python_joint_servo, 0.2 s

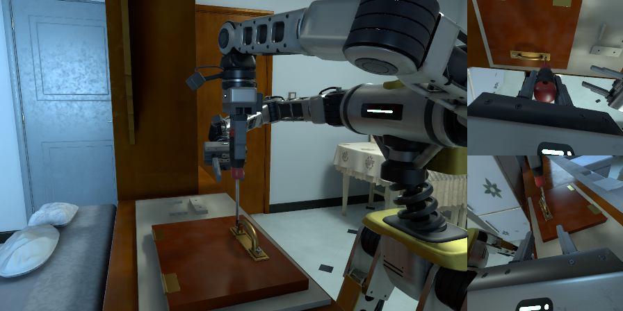R joints 80 77 -93 114 -31 45 -81, 396 -166 114, 12 90 -41, 99 -13 0, 45. L joints 110 8 -91 82 -71 95 -113, 423 -27 196, 0 0 -100, -14 -99 0, 33. Torso joints 439. Base. Camera 619 563 298, -30 -94 -17, -95 30 0
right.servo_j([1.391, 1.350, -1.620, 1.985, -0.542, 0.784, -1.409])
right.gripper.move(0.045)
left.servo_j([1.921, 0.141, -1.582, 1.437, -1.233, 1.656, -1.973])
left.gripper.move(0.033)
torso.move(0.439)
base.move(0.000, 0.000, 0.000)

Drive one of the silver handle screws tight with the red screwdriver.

left.servo_j([1.946, 0.141, -1.600, 1.430, -1.207, 1.649, -1.679])
left.gripper.move(0.000)
